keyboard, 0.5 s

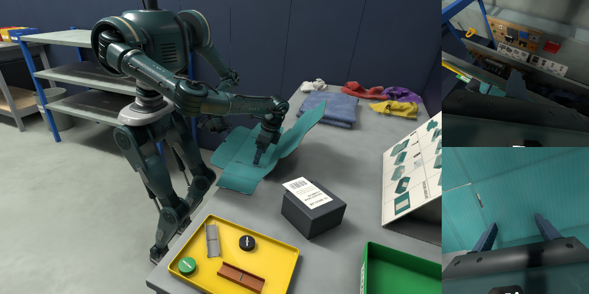R 144 523 832, -20 98 9, 42 0 91, 79. L 30 551 958, 40 71 -59, 59 29 75, 0. Base. Camera 1341, 0 50 86, 100 0 0

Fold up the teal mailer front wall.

L> d25 r54 s11
